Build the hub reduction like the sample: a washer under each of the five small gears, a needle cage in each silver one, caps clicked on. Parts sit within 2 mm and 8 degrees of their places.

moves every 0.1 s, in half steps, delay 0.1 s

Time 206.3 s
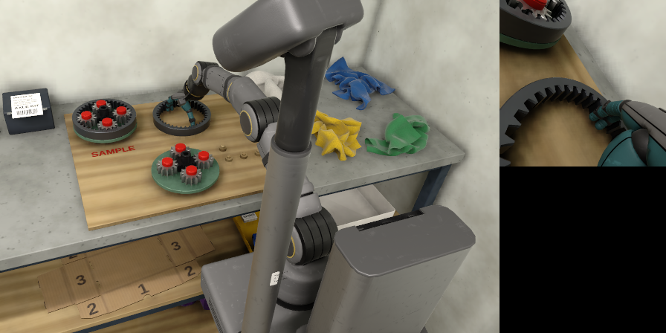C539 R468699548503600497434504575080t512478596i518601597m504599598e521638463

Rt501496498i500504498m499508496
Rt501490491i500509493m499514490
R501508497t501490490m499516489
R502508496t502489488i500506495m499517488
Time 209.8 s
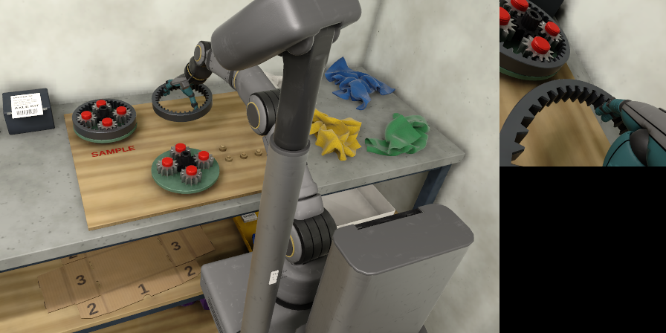C539 R470681538504600495428506569080t501483596i517609590m504611591e525627455

R518478394499488498500i507513487
R518486394499490498500t511466465
R519490396499490498500i507513487
R519492396499490498500i507513487m498520479
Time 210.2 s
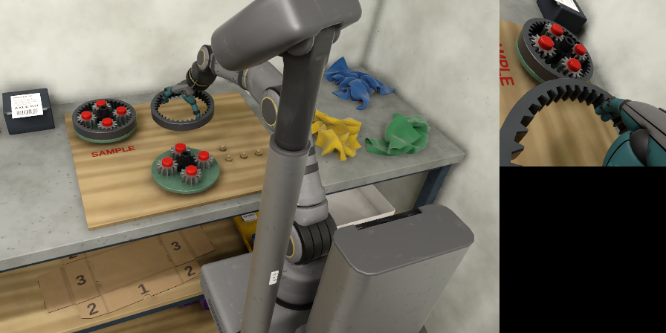C539 R472678518506600495423507564080t501483597i517609590m505611591e533614438

R519492396499488498500t510466464m497520479
R517494397499490498500t510466465m497520480
R516496395499490498500
R515500401499490498500t511466464i507513488m496520480
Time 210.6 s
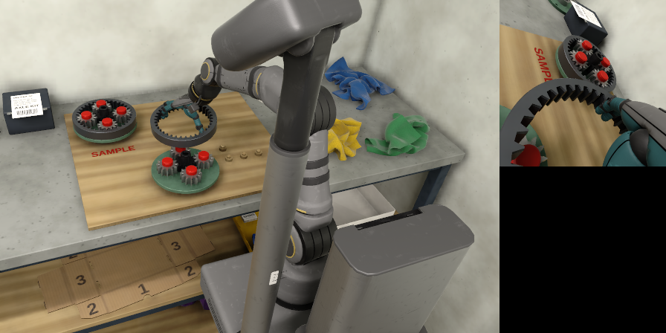C539 R475678500506600495420508559080t501483597i518610589m505611590e539610425

R515504408499490498500t510466464
R513512423499492498500t511466464m496520481
R509518446499494498500t511466464m495520481
R506516469t511466464i508514488
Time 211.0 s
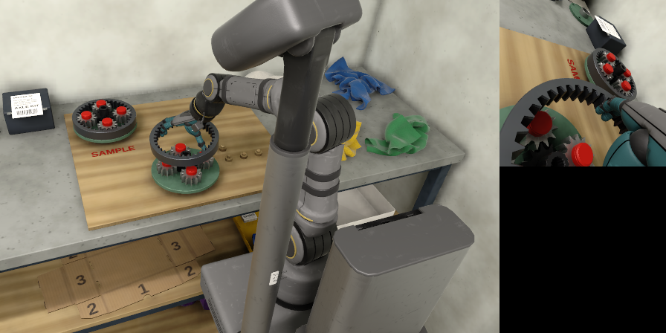C539 R477680485507600495417509554080t501483597i517610589m505611590e544608416

R504506488t511466464
Rt511466465m495520482
hold
Rt511466464m494519482
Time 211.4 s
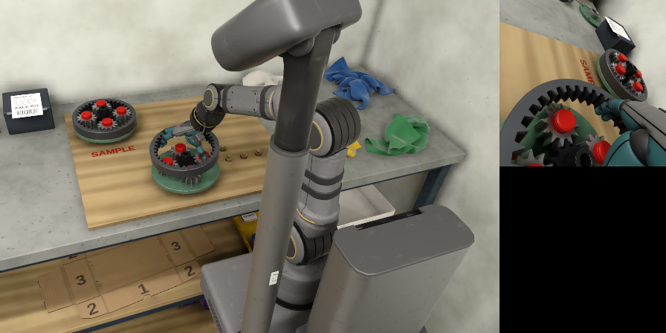C539 R478683482508600495416510553080t501484597i517610591m504612590e544608415

Rt511465464
R503496501498500504500m494519482
R503502498492502510500t511466464i509513486m494519483
R506508498489504512500t511466464
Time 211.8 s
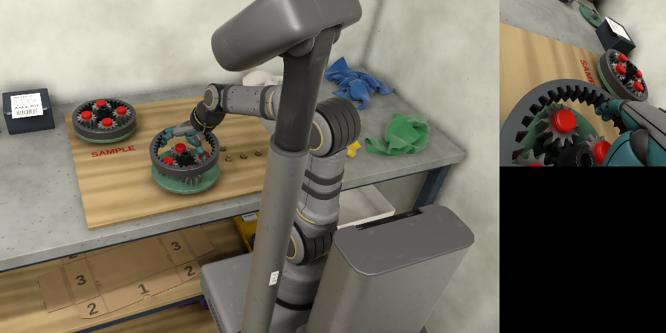C539 R478683482506600493416509553080t501484597i517610591m504612591e544608416

R506512498489504512500t511466464i510514485m494518483
R506512501t511466464
R503510501t511466464i510514486
R503506501t511466464m495518483
